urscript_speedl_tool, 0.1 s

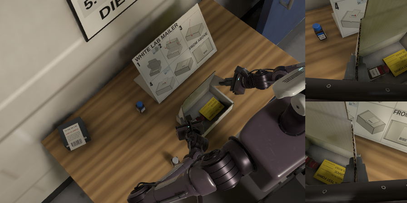R 190 1539 740, -71 65 29, 32 -7 94, 2. L 6 1539 561, -25 65 72, 96 7 27, 2. Base. Camera 2488, -8 92 39, 100 9 0

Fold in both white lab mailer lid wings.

speedl(in_tool([-0.016, -0.044, -0.004, -0.66, 0.17, 0.66]), a=5) # right
rq_move(254) # right
speedl(in_tool([-0.019, 0.051, -0.001, 0.66, 0.17, -0.63]), a=5) # left
rq_move(254) # left
set_base([0.000, 0.000, 0.00])
